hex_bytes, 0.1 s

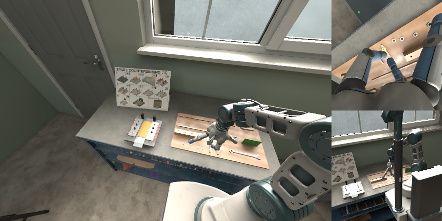R 260 636 327, 0 100 0, 0 0 100, 8, tips 0 -13 157, 124 0 138, 0 13 157, -124 0 138. Base. Camera 728, 0 74 67, 100 0 0

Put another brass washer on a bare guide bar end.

7DE7F18217F9807816F2B800800800800800800800800800800800800800800800
